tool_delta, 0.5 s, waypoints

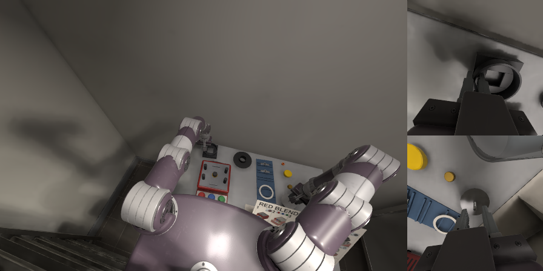R 496 891 217, 1 100 2, 57 1 -82, 32. L 3 929 566, 0 100 0, 99 0 -16, 13. Base. Camera 972, 0 81 59, 100 0 0

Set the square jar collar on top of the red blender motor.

R500500500500500500500 L500500481500500504487 B500500500
